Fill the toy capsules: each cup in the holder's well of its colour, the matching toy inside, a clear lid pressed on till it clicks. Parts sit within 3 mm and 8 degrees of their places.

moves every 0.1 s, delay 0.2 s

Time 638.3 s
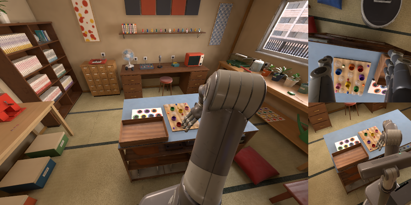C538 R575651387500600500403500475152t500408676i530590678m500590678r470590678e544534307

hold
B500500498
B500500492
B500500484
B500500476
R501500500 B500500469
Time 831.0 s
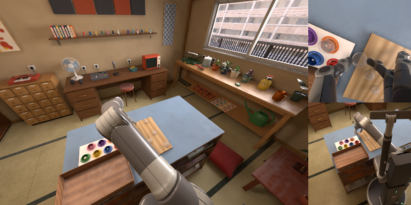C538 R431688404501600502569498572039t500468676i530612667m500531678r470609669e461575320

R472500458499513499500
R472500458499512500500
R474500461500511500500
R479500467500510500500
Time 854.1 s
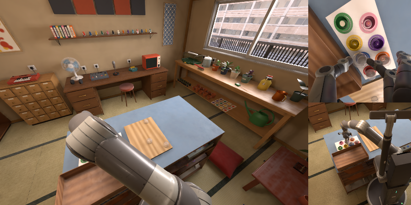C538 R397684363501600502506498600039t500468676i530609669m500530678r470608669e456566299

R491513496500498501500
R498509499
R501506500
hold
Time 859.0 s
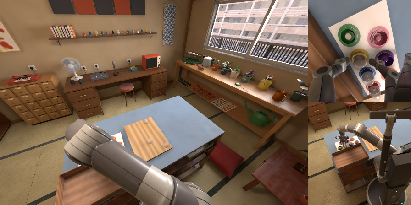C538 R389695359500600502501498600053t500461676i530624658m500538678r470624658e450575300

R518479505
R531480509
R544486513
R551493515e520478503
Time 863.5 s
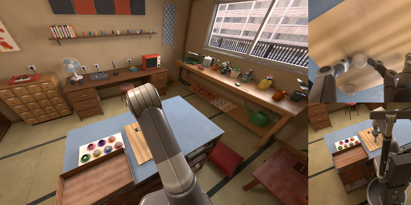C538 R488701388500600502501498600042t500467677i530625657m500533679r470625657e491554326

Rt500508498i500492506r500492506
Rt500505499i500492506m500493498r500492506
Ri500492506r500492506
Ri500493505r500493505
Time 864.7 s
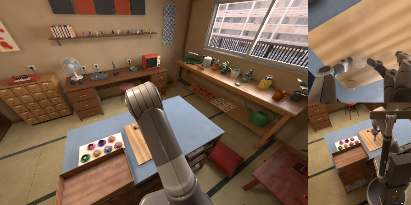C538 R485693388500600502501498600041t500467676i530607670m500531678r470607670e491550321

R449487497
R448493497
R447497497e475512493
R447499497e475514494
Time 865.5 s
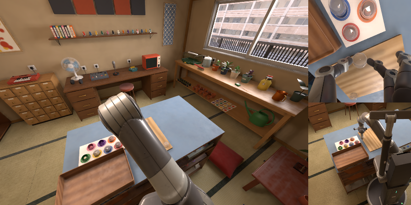C538 R442684385501600502501498600041t500467676i530607669m500531678r470607670e473555312

R447500497
R447500497
R447500497
R448501497
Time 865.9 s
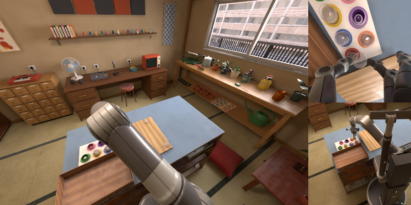C538 R419684384501600502501498600041t500467676i530607669m500531678r470607670e463564310

R451502497
R463507498
R478512499
R491512500
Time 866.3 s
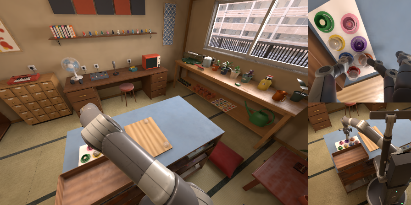C538 R396684382501600502501498600041t500467676i530607669m500531678r470607670e455577312

R498510500
R500506500
R500503501
hold
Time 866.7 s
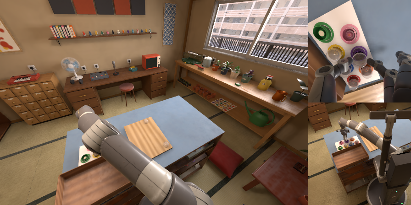C538 R390689382501600502501498600041t500467676i530607669m500531678r470607670e452584313

R501500500
hold
hold
R500504499
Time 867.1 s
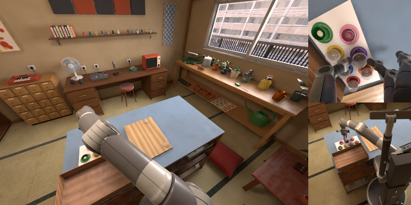C538 R390690382500600502501498600041t500467676i530607669m500531678r470607670e452584313

R499507498
R499509498
R500508500
R501506500
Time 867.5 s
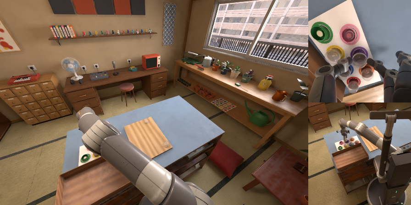C538 R389692382500600502501498600041t500467676i530607669m500531678r470607670e451585313

R501503500
R500503500
R500503500
R500505500
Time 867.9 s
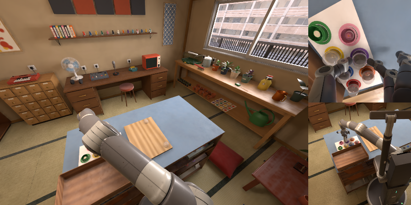C538 R390694381500600502501498600041t500467676i530607669m500531678r470607670e451586313

R500506500
hold
hold
R500502500
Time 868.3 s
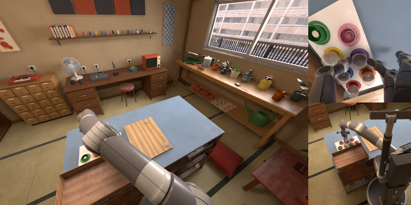C538 R389696382500600502501498600040t500467676i530607669m500531678r470607670e450587314

R500499500
R500497500
R500495500
hold
R501498500
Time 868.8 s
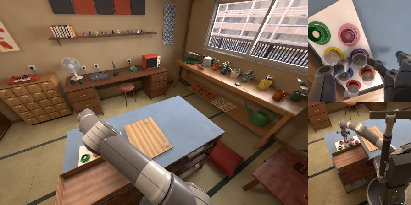C538 R389695381500600502501498600040t500467676i530607669m500531678r470607670e451586313

hold
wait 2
R500501500
R500502500
R500503500
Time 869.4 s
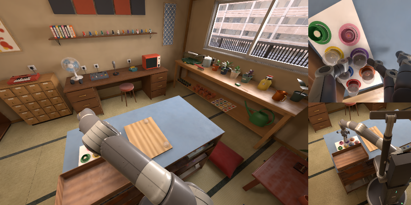C538 R390694382500600502501498600040t500467676i530607669m500531678r470607670e451586313

R500502500t500504499m500494499
R500501500t500501500m500498500
Rt500499500m500501500
Rt500498500m500502500
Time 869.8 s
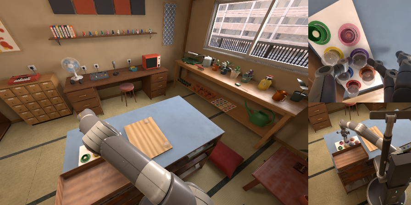C538 R389695381500600502501498600041t500467676i530607669m500531678r470607670e451586313

Rt500496500m500503500
Rt500495500m500504500
Rt500495500i500508495m500504500r500508495
Ri500512492r500512492
Ri500513490r500513491
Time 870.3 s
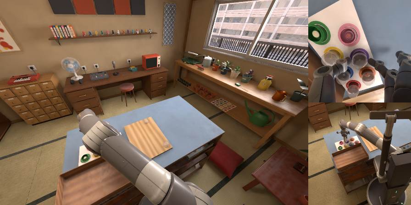C538 R389695382500600502501498600049t500463676i530607669m500535678r470607669e451587314

Ri500510493r500510492
Ri500506495
Ri500504497r500503497
Rr500502498
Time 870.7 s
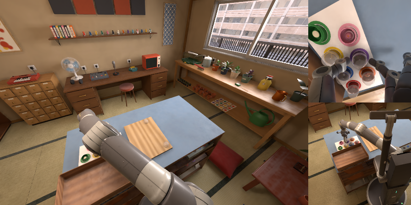C538 R389695382500600502501498600053t500461676i530622659m500537678r470622659e451587314

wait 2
R500495500
R502490501
R509485506
R518485512
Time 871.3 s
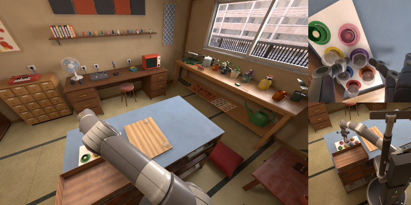C538 R389695381500600502501498600053t500461676i530625657m500537678r470624657e451586313

R529490520
R539496527
R543499530e514491514
R544499530
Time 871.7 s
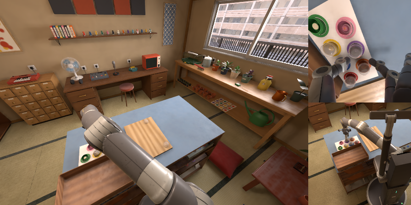C538 R397689387500600502501498600053t500461676i530625657m500537678r470624657e455581315

R543499530
R544500531
R544500530
R544500530
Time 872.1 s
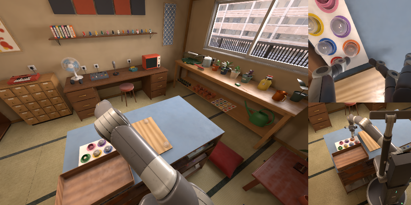C538 R414689398500600502501498600053t500461676i530625657m500537678r470624657e462577322

R544499530
R544500531
R544500531
R543500530
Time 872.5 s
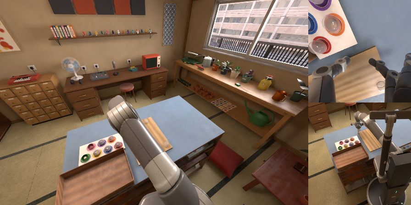C538 R435689413500600502500498600053t500461676i530625657m500537678r470624657e470576331

R543500529
R543500530
R543500530
R541500528
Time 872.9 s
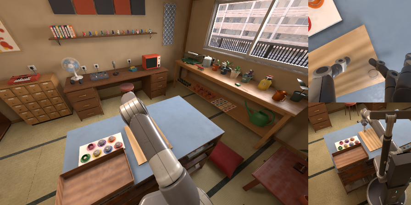C538 R454689427500600502500498600053t500461676i530625657m500537678r470624657e479578340

R535501524
R528502520
R518504513
R510504507
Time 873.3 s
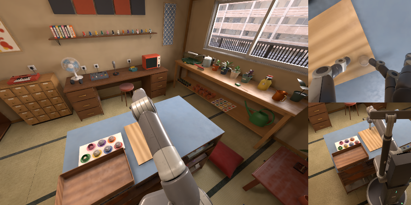C538 R472689439500600502500498600053t500461676i530625657m500537678r470624657e488582348

R504503502
R502502500
hold
R500500500
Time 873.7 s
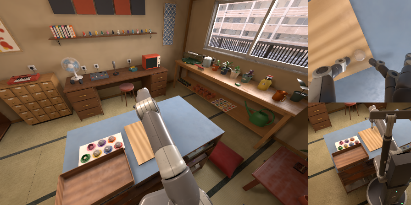C538 R477690443500600502501498600053t500461676i530625657m500537678r470624657e491585351

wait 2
R500505500
R501511501e497508502
R501519501
R501522501
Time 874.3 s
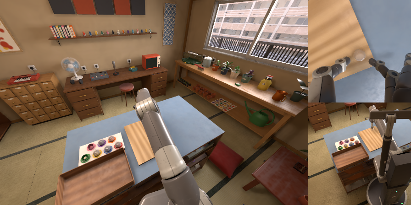C538 R477691443500600502501498600053t500461676i530625657m500537678r470624657e491586351

R501519500
R500512501
R500505500
hold
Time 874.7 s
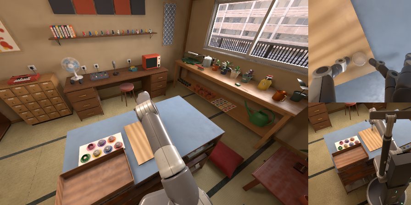C538 R478700443500600502501498600053t500461676i530625657m500537678r470624657e491591352

R500499500
Rt500505500m500496500
Rm500495500
Rt500506500m500495500
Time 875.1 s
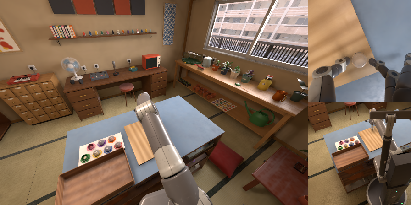C538 R478701443500600502501498600053t500461676i530625657m500537678r470624657e491591353

Rt500506500m500495500
Rt500506500m500495500
Rt500502500m500499500
Rt500503499i500499501m500495499r500499501
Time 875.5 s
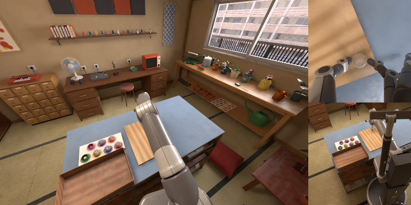C538 R478701443500600502501498600043t500466676i530625657m500532678r470624657e491591353

Rt500505498i500495504m500492497r500495505
Ri500493506r500493506
Rt500506499i500493506m500491498r500493506
Ri500492506r500495504
Rr500494504
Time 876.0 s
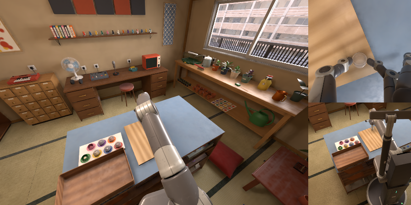C538 R478701443500600502501498600040t500468676i530621660m500531678r470621660e491591353

hold
R500499500i500496503r500496503
R500495500i500495503r500495503
R499489499
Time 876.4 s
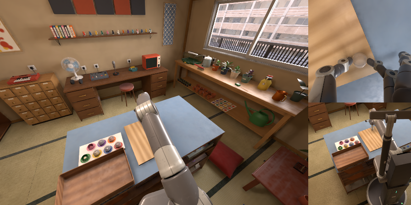C538 R478701443500600502501498600039t500468676i530613666m500531678r470613666e491591353

R494480496
R487473491
R476472484
R465475477
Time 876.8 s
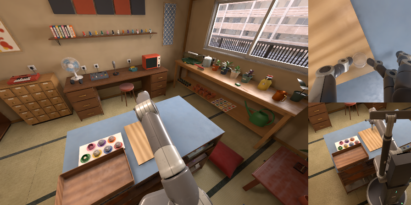C538 R477696442500600502501498600039t500468676i530608670m500531678r470608669e490588351

R458481472
R456488470
R455494470
R454497471
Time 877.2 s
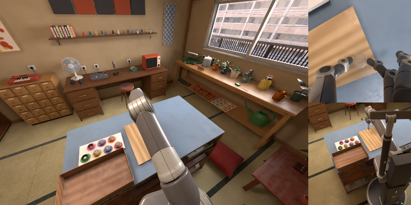C538 R463686433500600503501497600039t500468676i530608669m500531678r470608669e484578343

R454499470
R455500469499500500500e477499480
R455499470
R454500470
